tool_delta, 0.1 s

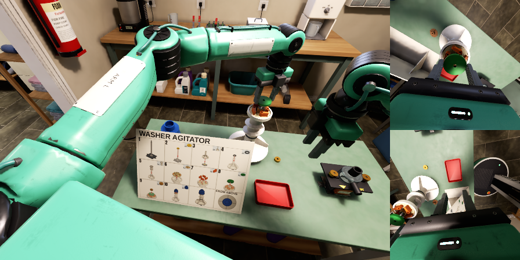R 313 360 273, 0 100 0, -13 0 -99, 37. L 264 384 522, -1 100 0, 97 1 25, 57. Base. Camera 701, 0 73 68, 100 0 0

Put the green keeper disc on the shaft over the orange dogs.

R500500500 L500500500500500500496 B500500500
